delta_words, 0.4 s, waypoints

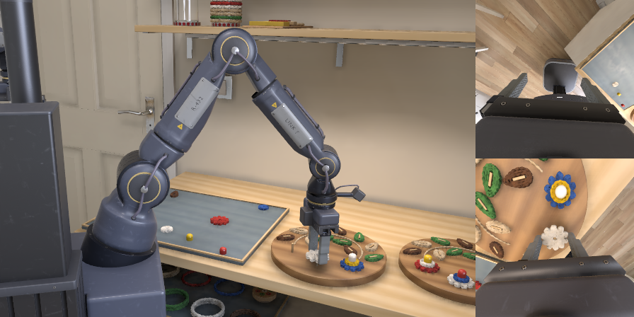R 198 525 1008, 0 100 0, 20 0 -98, 54. L -592 291 1270, 0 100 0, 97 0 23, 110. Base. Camera 582, 0 28 96, 100 -2 0

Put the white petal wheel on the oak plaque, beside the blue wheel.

R right 1 down 10 tipaway 0 close 6 L tipaway 0 B500500500
